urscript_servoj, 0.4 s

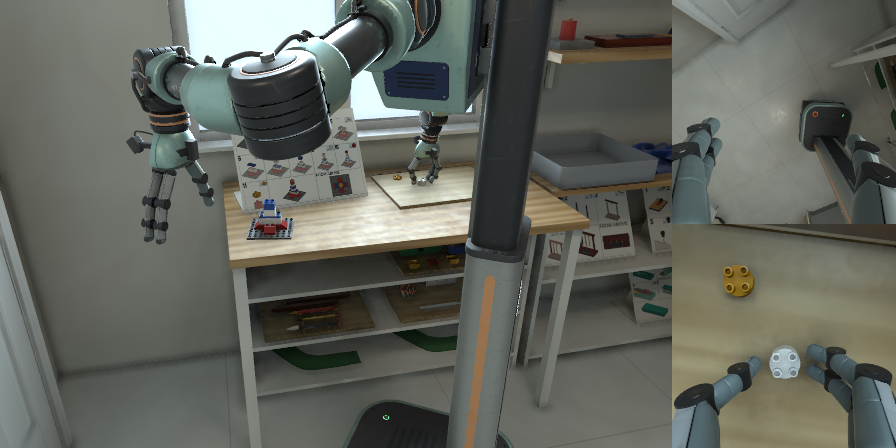R joints -29 57 57 79 -39 96, 211 -699 30, 13 -11 -99, -68 -73 -1, 46, tips 0 -32 146, 12 31 147, -12 31 147. L joints -8 79 126 77 -90 125, 367 395 336, 0 0 -100, 0 -100 0, 126, tips 0 75 145, 12 -74 147, -12 -74 147. Torso joints 853. Base. Camera -182 1078 717, 34 -84 -43, -93 -37 -1
servoj([-0.4980, 0.9959, 0.9934, 1.3705, -0.6772, 1.6700]) # right
rq_move(162) # right
set_thumb([0.000, -0.032, 0.146]) # right
set_index([0.012, 0.031, 0.147]) # right
set_middle([-0.012, 0.031, 0.147]) # right
servoj([-0.1362, 1.3795, 2.1942, 1.3373, -1.5709, 2.1809]) # left
rq_move(0) # left
set_thumb([0.000, 0.075, 0.145]) # left
set_index([0.012, -0.074, 0.147]) # left
set_middle([-0.012, -0.074, 0.147]) # left
set_torso([0.853])
set_base([0.000, 0.000, 0.0000])

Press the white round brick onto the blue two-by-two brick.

servoj([-0.4826, 0.9853, 0.9781, 1.3593, -0.6794, 1.6600]) # right
rq_move(193) # right
set_thumb([0.000, -0.024, 0.146]) # right
set_index([0.012, 0.024, 0.147]) # right
set_middle([-0.012, 0.023, 0.147]) # right
servoj([-0.1347, 1.3766, 2.1941, 1.3356, -1.5739, 2.1803]) # left
set_base([0.000, 0.000, 0.0002])
